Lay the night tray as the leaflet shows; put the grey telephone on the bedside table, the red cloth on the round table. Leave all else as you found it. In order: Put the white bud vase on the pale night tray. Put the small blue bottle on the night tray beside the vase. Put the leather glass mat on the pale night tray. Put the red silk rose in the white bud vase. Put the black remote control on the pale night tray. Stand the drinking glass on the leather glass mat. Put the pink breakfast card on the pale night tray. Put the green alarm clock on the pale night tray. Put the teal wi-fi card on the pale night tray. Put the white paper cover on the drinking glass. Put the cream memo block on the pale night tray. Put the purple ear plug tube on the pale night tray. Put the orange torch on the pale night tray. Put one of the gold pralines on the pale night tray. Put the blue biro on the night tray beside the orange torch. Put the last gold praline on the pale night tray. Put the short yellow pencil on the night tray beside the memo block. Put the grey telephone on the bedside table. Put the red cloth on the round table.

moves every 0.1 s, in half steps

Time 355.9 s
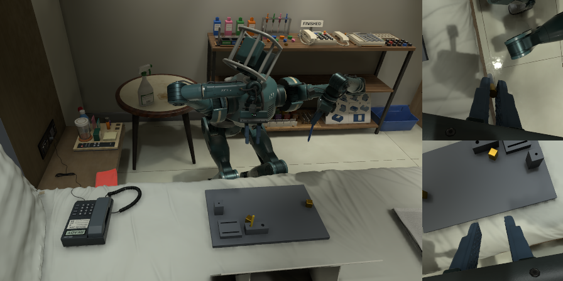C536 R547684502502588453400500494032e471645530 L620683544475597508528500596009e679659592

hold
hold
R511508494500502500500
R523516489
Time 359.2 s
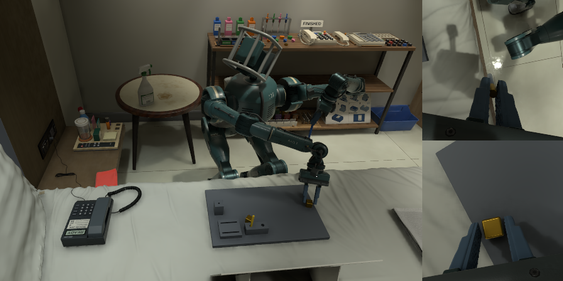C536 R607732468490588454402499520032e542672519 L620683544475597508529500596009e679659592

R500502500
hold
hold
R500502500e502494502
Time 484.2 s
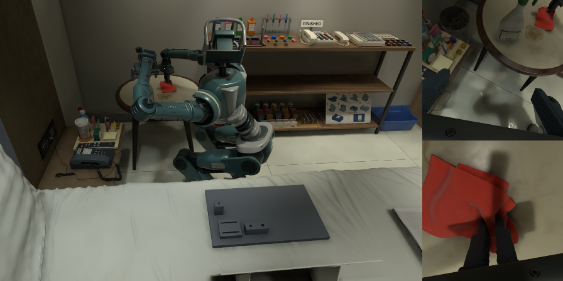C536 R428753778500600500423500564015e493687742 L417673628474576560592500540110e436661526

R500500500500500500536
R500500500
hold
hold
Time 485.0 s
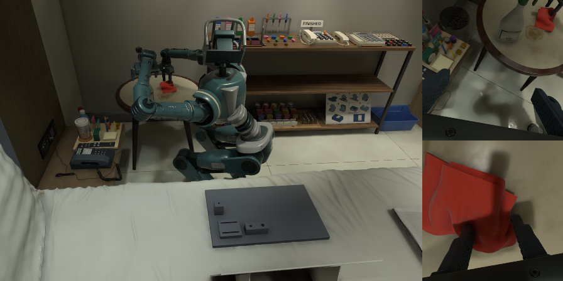C536 R428751778500600500423500564051e493686742 L417673628474576560592500540110e436661526

R500460500
R500442500
R502428500
R502414500
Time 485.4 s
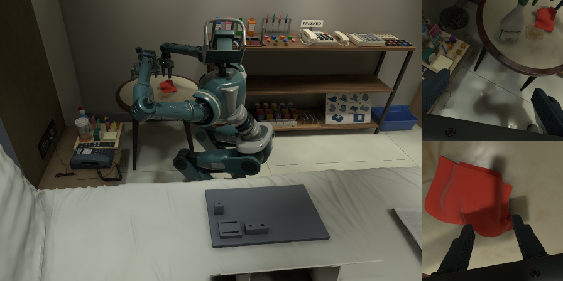C536 R428740778500600500423500564051e494681742 L417673628474576560592500540110e436661526

R502406500e496454491
R500402498e489452485
R500406498e484458480
R500430500
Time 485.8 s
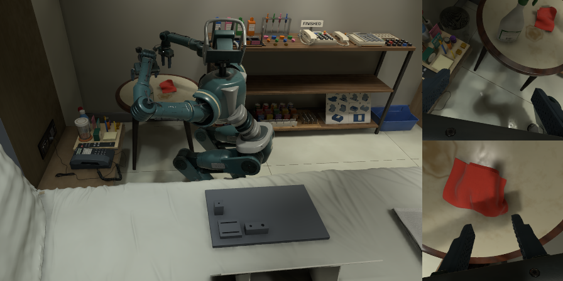C536 R428722778500600500423500564051e493671740 L417673628474576560592500540110e436661526

R500452500
R500476500
hold
R500500500
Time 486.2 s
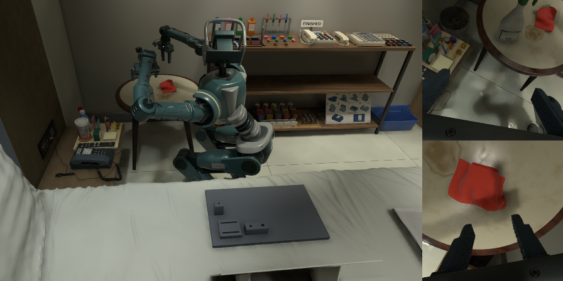C536 R428713778500600500423500564051e490669737 L417673628474576560592500540110e436661526

hold
hold
hold
hold
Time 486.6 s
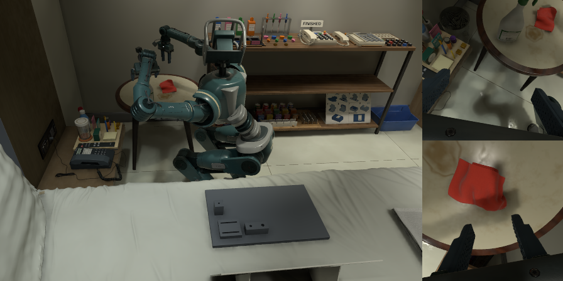C536 R428713778500600500423500564051e490669737 L417673628474576560592500540110e436661526

hold
hold
hold
hold
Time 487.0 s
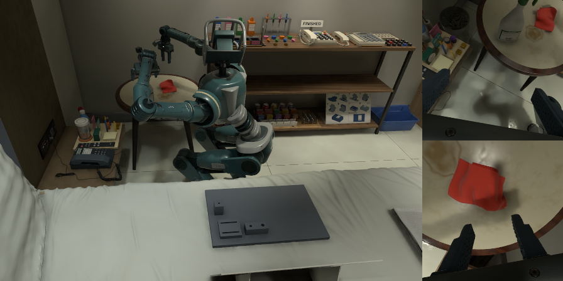C536 R428713778500600500423500564051e490669737 L417673628474576560592500540110e436661526

done
